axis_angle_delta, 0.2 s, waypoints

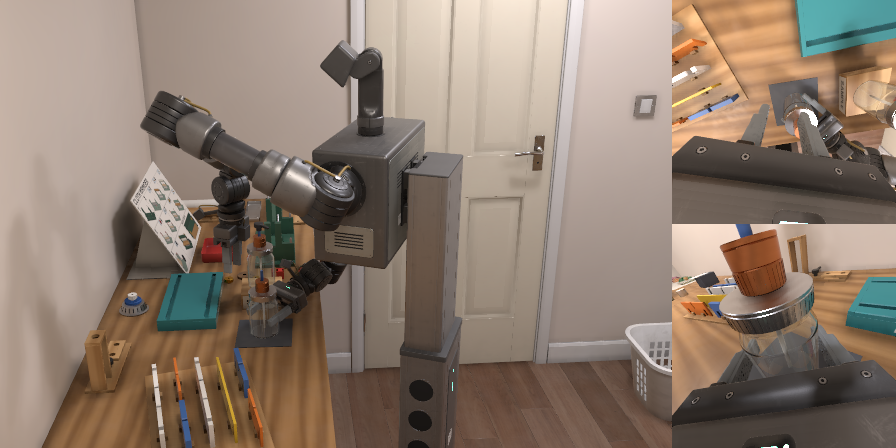R 336 60 57, 41 88 -24, 91 -42 0, 79. L 388 107 221, 5 0 -100, 0 -100 0, 41. Base. Camera -464 1656 1016, 32 -87 -37, -94 -34 -1

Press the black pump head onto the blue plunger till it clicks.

right position: 0.0 0.0 0.0; rotation: 0.34 -0.91 -0.25 0.1; gripper: 7.1
left position: 3.8 3.8 -1.3; rotation: 0.01 -0.26 0.97 9.8
base: 0.0 0.0 0.0
